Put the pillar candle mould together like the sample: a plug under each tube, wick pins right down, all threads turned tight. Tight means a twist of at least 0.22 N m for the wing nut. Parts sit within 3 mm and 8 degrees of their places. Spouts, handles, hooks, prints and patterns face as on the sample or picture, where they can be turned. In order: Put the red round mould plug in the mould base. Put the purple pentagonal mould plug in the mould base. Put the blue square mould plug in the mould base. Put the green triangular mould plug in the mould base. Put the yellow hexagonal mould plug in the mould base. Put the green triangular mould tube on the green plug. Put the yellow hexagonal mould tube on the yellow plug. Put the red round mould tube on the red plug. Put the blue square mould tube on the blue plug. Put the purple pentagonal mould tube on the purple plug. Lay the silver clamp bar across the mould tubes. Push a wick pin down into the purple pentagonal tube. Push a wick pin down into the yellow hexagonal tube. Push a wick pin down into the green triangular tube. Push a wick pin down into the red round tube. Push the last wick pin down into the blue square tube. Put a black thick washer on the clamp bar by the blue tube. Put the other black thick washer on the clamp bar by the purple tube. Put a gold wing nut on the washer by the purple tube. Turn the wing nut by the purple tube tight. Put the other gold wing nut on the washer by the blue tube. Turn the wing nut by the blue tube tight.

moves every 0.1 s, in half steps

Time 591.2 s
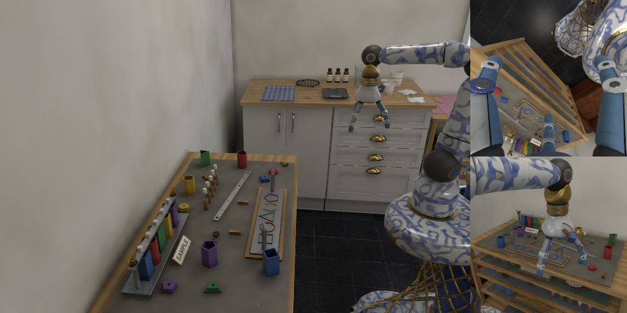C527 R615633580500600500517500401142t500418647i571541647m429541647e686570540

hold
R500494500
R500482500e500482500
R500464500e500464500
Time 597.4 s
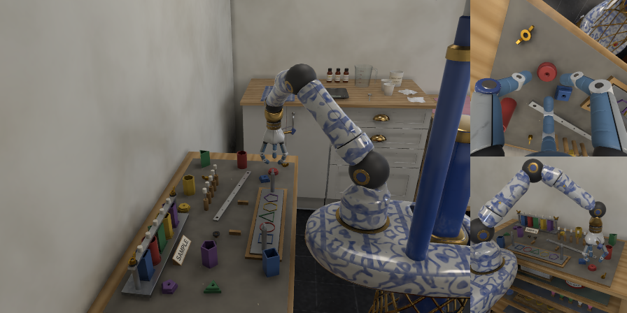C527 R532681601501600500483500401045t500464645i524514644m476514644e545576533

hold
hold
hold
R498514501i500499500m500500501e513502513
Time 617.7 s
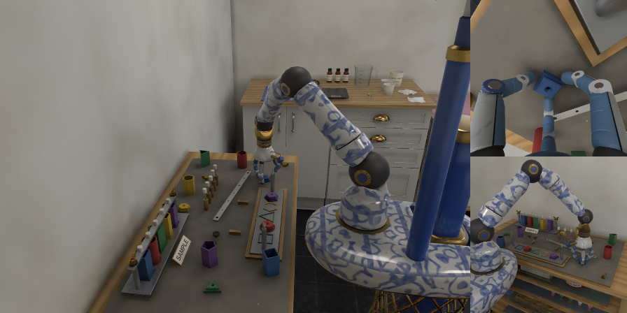C527 R521693587500600500402500481046t500469646i527515647m474515647e541577530

Rt500504500i496498500m505497500
Rt500504501i499500500m501500500
Rt500504501i500501500
Rt500505500
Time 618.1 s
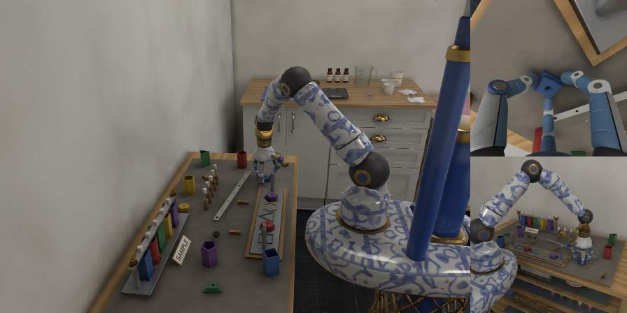C527 R521693587500600500402500481042t500473647i527515647m474515647e541577530

Rt500502499i494497498m506496498
Rt500505497i488493496m512493495
Rt500509496i483490493m517490493
R500496500t500510496m516492494
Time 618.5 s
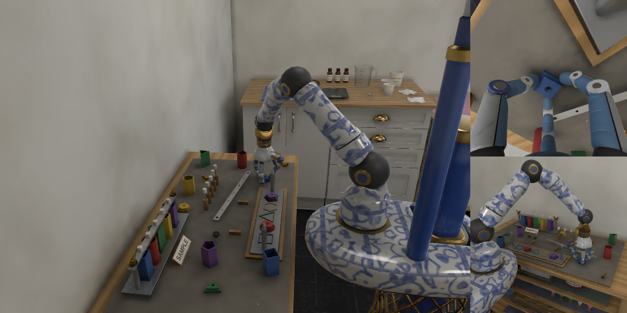C527 R521693587500600500402500481038t500474646i525513646m476512646e541577530

R500476500i485493494m515493494
R500450500m515494494
R502422499
R501402494
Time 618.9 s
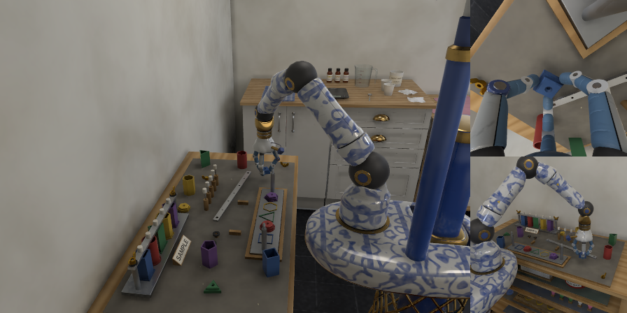C527 R521681587500600500402500481038t500475646i525513646m477512646e544572526

R499398479500502500500
R498402463500504500500e529454445
R496422436498506501500
R494446413497510499500
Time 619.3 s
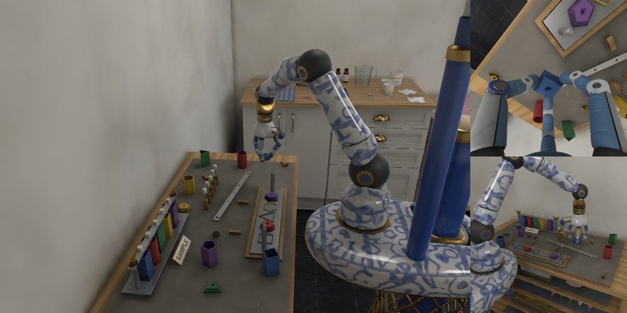C527 R520662577499600500401499484038t500475646i525513646m477512646e551562515

R493474397499512498500
R491494391499512498500
R493506390498510501500
R494510392498510501500
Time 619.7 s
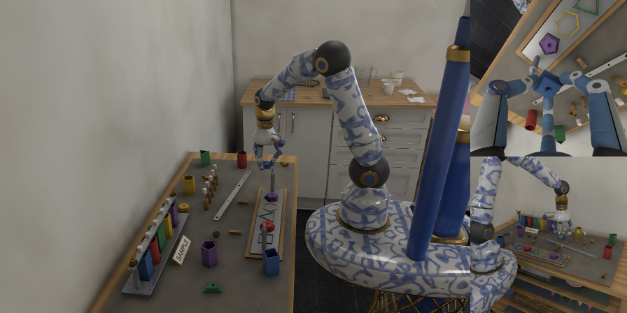C527 R519661555499600500400499493038t500475646i525513646m477512646e560554502

R493510390497512499500i484494494m516495494
R491510391497512499500
R493510390497510499500
R493510390497510499500
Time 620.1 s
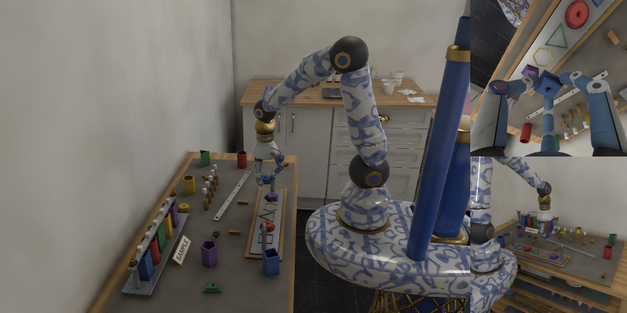C527 R517663531500600500400500501037t500475646i525513646m477513646e569550494

R491508391500512500500
R494508392500512500500
R494510392497512499500
R492514393496510501500
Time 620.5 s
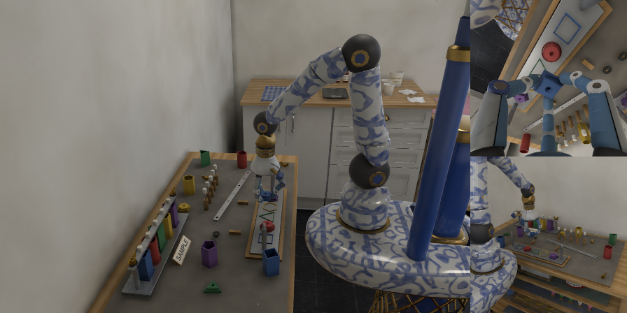C527 R516665508500600500400500509037t500475646i525513646m477513646e575549490

R492526396497510499500
R494544403498510501500
R495566427498508501500
R495578453497506499500i484495494
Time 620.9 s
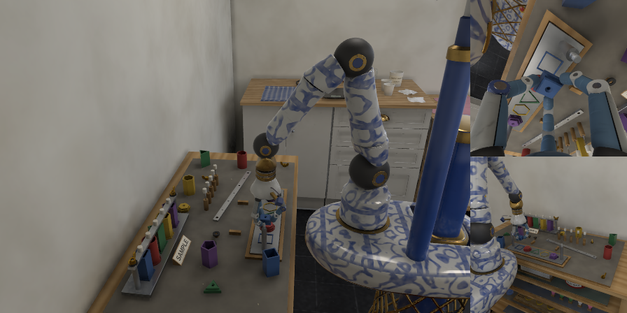C527 R515676490500600500401500516037t500475646i525513646m477513646e569550486

R496570476
R498554494e450518482
R500528500
hold
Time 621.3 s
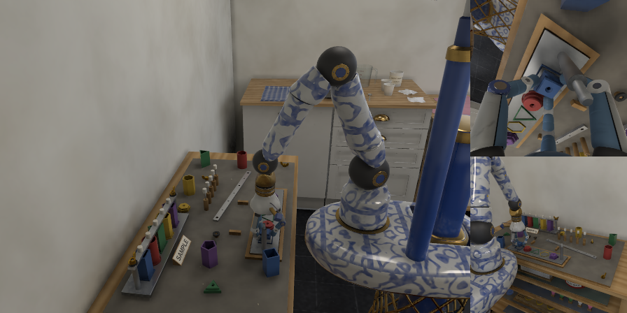C527 R515685488500600500401500517038t500475646i525514646m477513646e558554482

hold
hold
R502508503499498503500
R504516507
